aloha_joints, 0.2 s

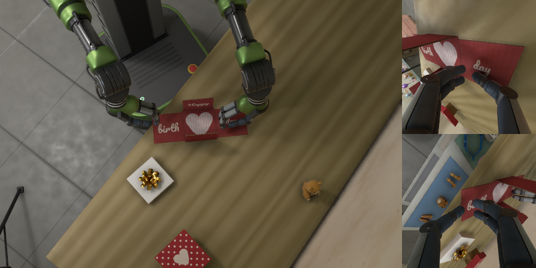R joints 2 -17 110 -11 -82 -64, 436 -192 33, 44 42 -79, 24 80 55, 15, tips 0 -16 146, 12 15 146, -12 15 147. L joints -15 16 71 -2 -72 -101, 567 3 24, -7 -61 -79, 51 66 -55, 11, tips 0 14 145, 12 -15 146, -12 -15 146. Torso joints 698. Base. Camera 820 -271 1281, -21 14 -97, 54 84 1
[-0.270, 0.286, 1.247, -0.036, -1.253, -1.757, 0.09, 0.000, 0.014, 0.145, 0.012, -0.015, 0.146, -0.012, -0.015, 0.146, 0.028, -0.290, 1.913, -0.192, -1.429, -1.109, 0.12, 0.000, -0.016, 0.146, 0.012, 0.015, 0.146, -0.012, 0.015, 0.147, 0.698, 0.000, 0.000, 0.000]

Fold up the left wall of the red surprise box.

[-0.271, 0.286, 1.244, -0.036, -1.254, -1.755, 0.12, 0.000, 0.017, 0.146, 0.012, -0.015, 0.147, -0.012, -0.015, 0.147, 0.037, -0.297, 1.912, -0.193, -1.417, -1.115, 0.12, 0.000, -0.016, 0.146, 0.012, 0.016, 0.147, -0.012, 0.016, 0.147, 0.697, 0.000, 0.000, 0.000]
